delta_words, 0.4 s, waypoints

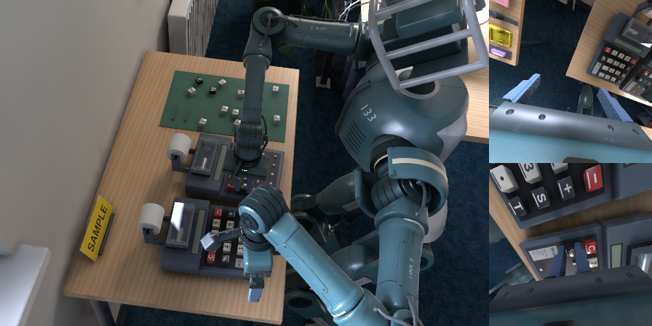R 74 1128 789, 0 100 0, -99 0 17, 17. L 76 896 442, 0 100 0, -4 0 100, 110. Base. Camera 1963, 5 79 61, 100 -7 0

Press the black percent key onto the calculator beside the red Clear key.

R right 0 tipaway 0 open 15 L down 1 B500500500
